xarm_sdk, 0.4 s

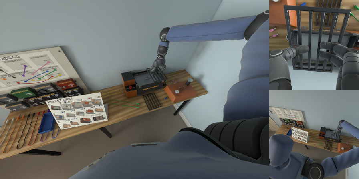R 743 -410 231, 1 0 -100, -7 100 0, 28, tips 0 -25 159, 15 25 160, -15 25 160. Base. Head -14 52. Camera 130 -27 848, 60 -15 -79, -25 -97 0
arm.set_servo_cartesian([742.9, -409.6, 230.7, -179.8, 0.8, -176.2])
arm.set_gripper_position(154)
arm.move_thumb(0.0, -25.5, 159.2)
arm.move_index(15.2, 24.6, 160.0)
arm.move_middle(-15.2, 24.6, 160.1)
base.move(0.0, 0.0, 0.0)
head.move(-14.4, 51.6)

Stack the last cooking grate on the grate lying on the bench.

arm.set_servo_cartesian([640.5, -373.0, 204.9, -180.1, 0.3, -176.2])
arm.set_gripper_position(72)
arm.move_thumb(0.0, -5.5, 146.2)
arm.move_index(15.2, 8.4, 152.0)
arm.move_middle(-15.2, 8.4, 152.1)
base.move(0.0, -0.1, 0.0)
